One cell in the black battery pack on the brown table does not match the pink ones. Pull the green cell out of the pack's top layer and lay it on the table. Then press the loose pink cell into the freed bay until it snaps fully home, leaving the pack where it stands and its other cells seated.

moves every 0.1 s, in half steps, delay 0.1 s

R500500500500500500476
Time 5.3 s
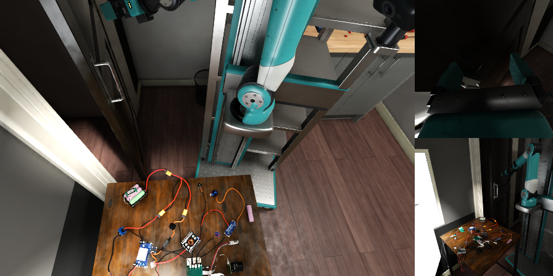C558 R438578411417543535546519587094e542518367

R504500498
R510502495499500499460
R517506488489504500480
R525510482475512504485
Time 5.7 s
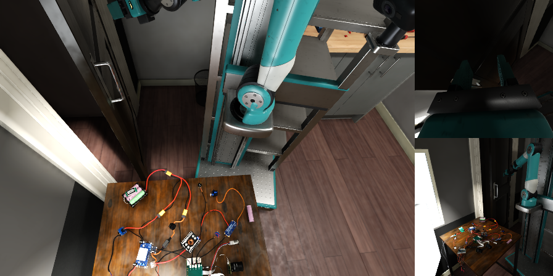C558 R439579410417544534546520587050e543518367

R535514472455520510500
R538520462435528513500
R537524449420536518500
R532530437411540518500
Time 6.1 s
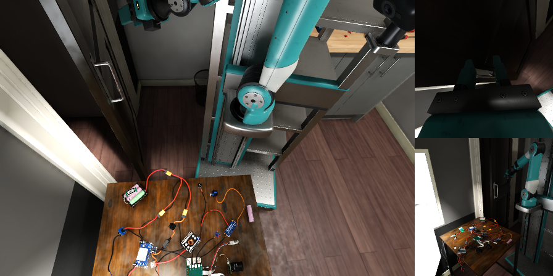C558 R447583401419550529557559557036e551519364

R523532429407540517500
R513532425407538514500
R505532419408538513500
R497532412406538510500
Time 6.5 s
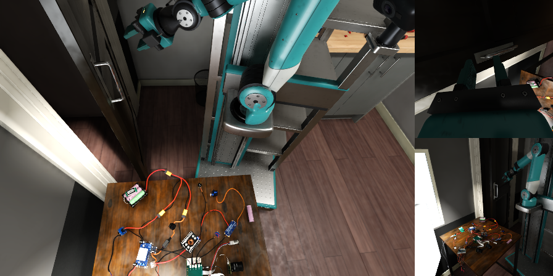C558 R450589388419556519557582499036e555519364

R490530408408536507500
R486532401407536503500
R483534399408536498500
R481534394408536496500
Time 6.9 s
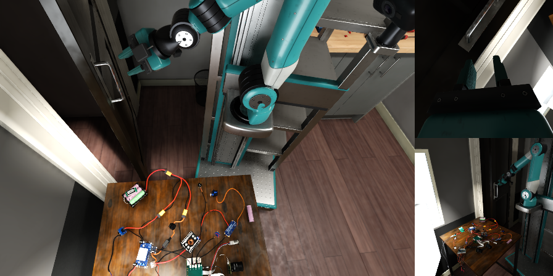C558 R448596368419559502543562435036e551519367

R481536392409534491500
R484540389410534487500
R485546384410536481500
R488548384412536477500
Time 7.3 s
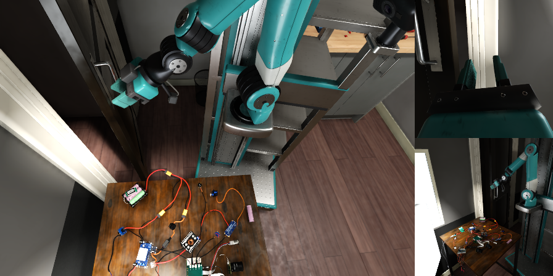C558 R444604345421559483524504403036e539519366

R492556386411536472500
R497562387413538467500
R501570394417542463500
R504576402418544459500
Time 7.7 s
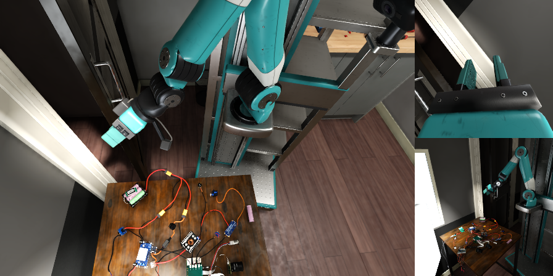C558 R442616321426559467491443418036e521522358

R507584413418546456500
R508590425418550453500
R507596443421554450500
R504602460423558447500
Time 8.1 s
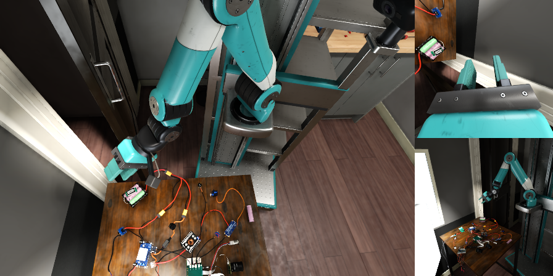C558 R444637302433559456443420480036e501534339

R505602480426562444500
R503594497428564446500
R502576510439558454500
R499566516451550462500
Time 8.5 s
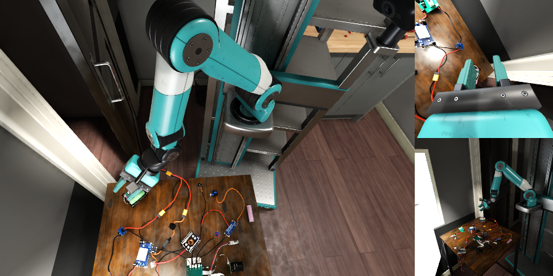C558 R444657300435561454424453546036e487549330

R499544516467536474500
R500530511481522485500
R502514507493510493500
hold
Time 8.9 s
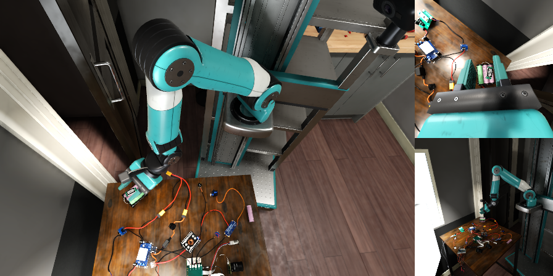C558 R444664302435562456430472566036e482555329

hold
hold
R500512500501498501492
R501526499
R504544496503498503500
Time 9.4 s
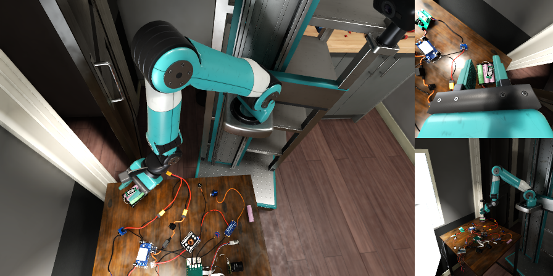C558 R444665303435562456430472565031e482556328

R505554494504498504500
R507550496
R506534500502498504500
R503516500
